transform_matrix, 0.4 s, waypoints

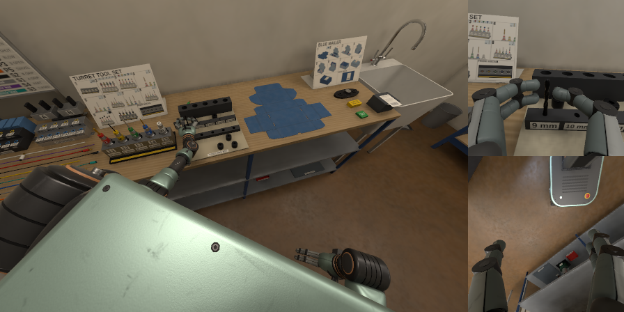R 227 -258 47, 1 0 -100, 1 100 0, 126, tips 0 -75 146, 12 74 147, -12 74 147. L 613 561 106, 77 64 -4, 64 -77 0, 18, tips 0 18 129, 12 -17 130, -12 -17 131. Base. Head 24 57. Camera 116 30 737, 50 23 -84, 41 -91 0
right matrix: -1.000 0.005 0.009 0.227 0.005 1.000 0.000 -0.258 -0.009 0.000 -1.000 0.047; gripper: 0.126; thumb: 0.000 -0.075 0.146; index: 0.012 0.074 0.147; middle: -0.012 0.074 0.147
left matrix: 0.030 0.643 0.766 0.613 0.030 -0.766 0.642 0.561 0.999 0.004 -0.042 0.106; gripper: 0.018; thumb: 0.000 0.018 0.129; index: 0.012 -0.017 0.130; middle: -0.012 -0.017 0.131
base: 0.000 0.000 0.000
head: 0.425 0.989

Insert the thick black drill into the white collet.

right matrix: -1.000 0.005 0.010 0.226 0.005 1.000 -0.001 -0.258 -0.010 -0.001 -1.000 0.047
left matrix: 0.041 0.650 0.759 0.630 0.034 -0.760 0.649 0.575 0.999 -0.001 -0.053 0.077
head: 0.423 0.989
